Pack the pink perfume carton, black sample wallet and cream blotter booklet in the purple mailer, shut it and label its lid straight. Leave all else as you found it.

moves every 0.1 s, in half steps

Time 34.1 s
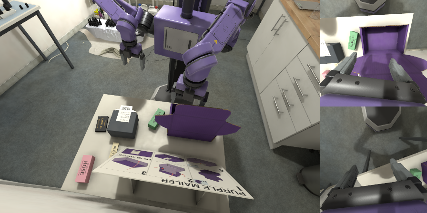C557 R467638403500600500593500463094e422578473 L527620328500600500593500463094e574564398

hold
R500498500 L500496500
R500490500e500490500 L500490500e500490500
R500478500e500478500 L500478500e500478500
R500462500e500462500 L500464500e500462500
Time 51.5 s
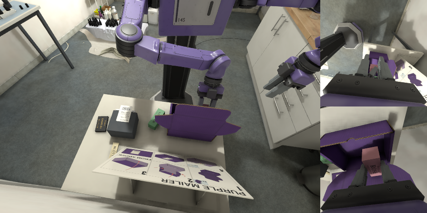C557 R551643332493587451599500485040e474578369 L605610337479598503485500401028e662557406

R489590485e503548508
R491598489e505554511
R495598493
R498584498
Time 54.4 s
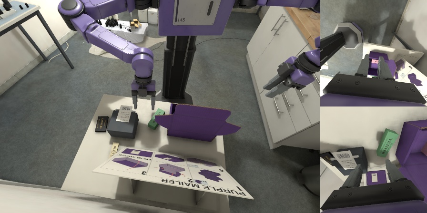C557 R481643339498594465600501496068e416574406 L605610337479598503485500401028e662557406

R354508499510494499500
R354508499512494499500
R352508497512494501504
R352508497510494501500
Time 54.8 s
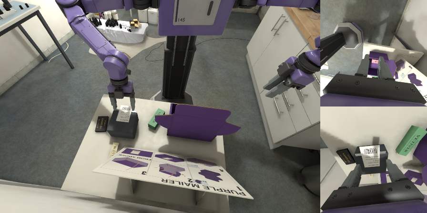C557 R458644339500596471600500499072e410572420 L605610337479598503485500401028e662557406

R352506495510494501500
R354508497510494499500
R358512495510494499503
R378536491508496501500
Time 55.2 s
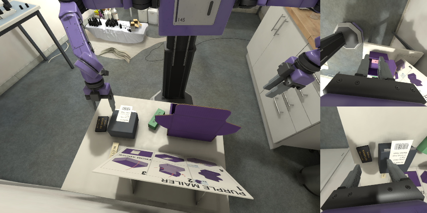C557 R435646338501597476600500503075e408571427 L605610337479598503485500401028e662557406

R407562486506496501500
R451588482
R486596479e514524453
R503576484
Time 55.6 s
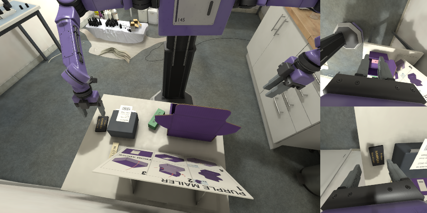C557 R424657335501598479600499504075e409572423 L604610337479598503485500401028e662557406

hold
R506518497
hold
R502502500500500500500
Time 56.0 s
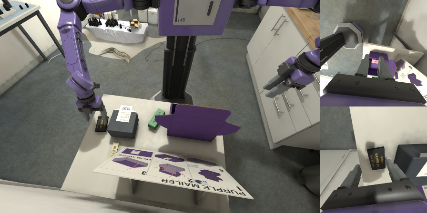C557 R425663334501598479600500504075e410574421 L605610337479598503485500401028e662557406

hold
hold
hold
R510518497500502500500
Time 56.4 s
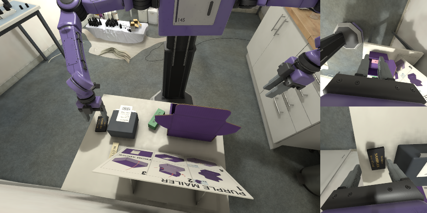C557 R425663334501598479600500504075e410574420 L605610337479598503485500401028e662557406

R521536492500504500500
R521552490
R513554489
R505538490
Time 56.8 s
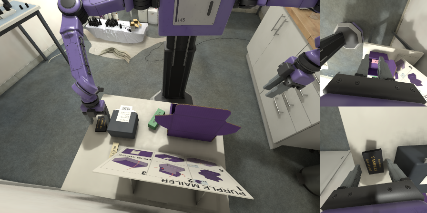C557 R427669333501598479600500503075e411576416 L605610337479598503485500401028e662557406

R502522496
R500508500
R500502502500500500474
R500500500
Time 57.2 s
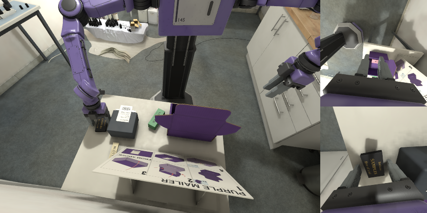C557 R428672332501598479600500503063e412577415 L605610337479598503485500401028e662557406

hold
hold
hold
hold
R500472500500500500497
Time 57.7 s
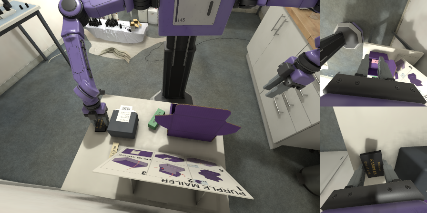C557 R428672332501598479600500503051e412577415 L605610337479598503485500401028e662557406

R500442500
R502402500
R508378501
R534376505500502500500
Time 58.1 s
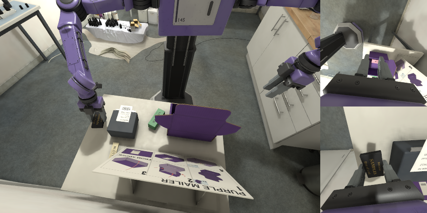C557 R428660332501598479600500503051e410574419 L605610337479598503485500401028e662557405

R565390510500504500500
R601424515
R627458520502506500500
R643484523502506500500e513508465
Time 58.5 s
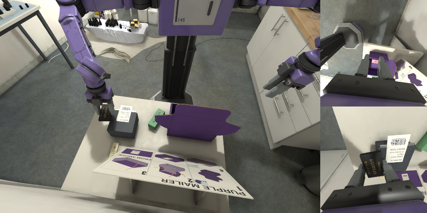C557 R441646334500598479600500500051e409571420 L605610337479598503485500401028e662557405

R646494523500508500500
R648500524500508500500
R648500524500508500500
R651500520500508500500
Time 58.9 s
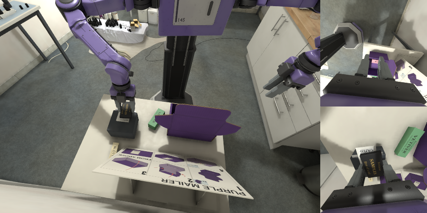C557 R467646338499598479600500496051e413573412 L605610337479598503485500401028e662557405

R651498516500506500500
R652498506500506498500e561510403
R651500498500508498500e574512398
R650500490500508498500e588510396
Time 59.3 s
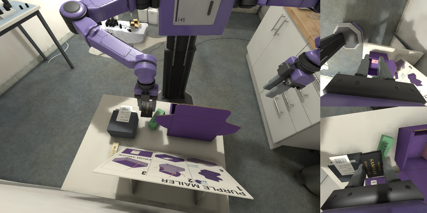C557 R490646339498598479600500492051e421574397 L605610337479598503485500401028e662556405

R648500483500508500500e598510398
R650498482500508500500
R650498482
R650498480498506500500e624500421
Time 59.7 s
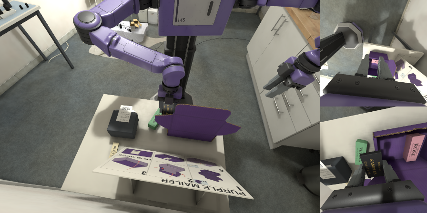C557 R511646336497598480599501488051e438575381 L605610337479598503485500401028e662557406

R642498481498506498500e622504435
R604498485498506498500e590508458
R559498493e550502478
R522500498e517502493
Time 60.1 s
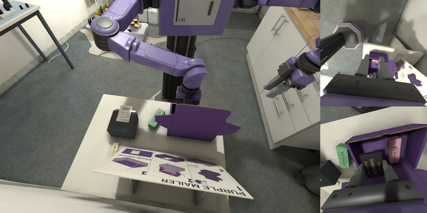C557 R529645334496598480599501485051e454575373 L605610337479598503485500401028e662556406

hold
hold
hold
hold
